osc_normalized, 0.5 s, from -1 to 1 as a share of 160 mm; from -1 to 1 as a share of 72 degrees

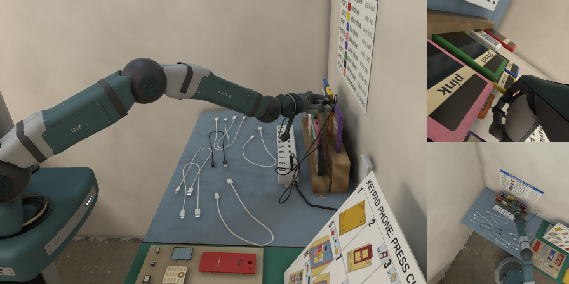R 773 501 193, 99 0 -17, 1 100 3, 0, tips 15 37 106, 19 55 108, 7 46 63. Base. Camera 601 -485 606, -19 87 -46, 98 16 -11

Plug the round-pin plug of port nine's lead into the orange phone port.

[-0.004, 0.007, 0.027, 0.000, 0.000, 0.000, 0.92, -0.038, -0.138, 0.066, -0.028, 0.138, 0.081, 0.000, 0.000, 0.000, 0.000, 0.000, 0.000]
